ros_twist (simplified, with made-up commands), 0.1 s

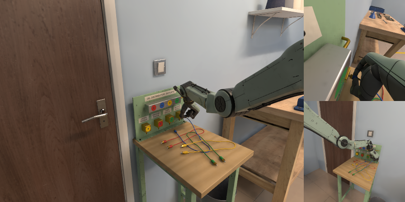R 795 315 62, 12 40 -91, 68 -70 -22, 0, tips 19 43 128, 25 68 131, 8 54 75, -14 52 67. Base. Camera -248 295 546, 92 20 -33, 20 -98 -4

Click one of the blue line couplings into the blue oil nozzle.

twist: {linear: {x: 0.012, y: 0.037, z: 0.011}, angular: {x: 0.00, y: 0.00, z: 0.00}}
gripper: {position: 0.000}
thumb: {thumb_x: 0.000, thumb_y: 0.000, thumb_z: 0.000}
index: {index_x: 0.000, index_y: 0.000, index_z: 0.000}
middle: {middle_x: 0.000, middle_y: 0.000, middle_z: 0.000}
ring: {ring_x: 0.000, ring_y: 0.000, ring_z: 0.000}
cmd_vel: {linear: {x: -0.003, y: 0.000}, angular: {z: -0.01}}
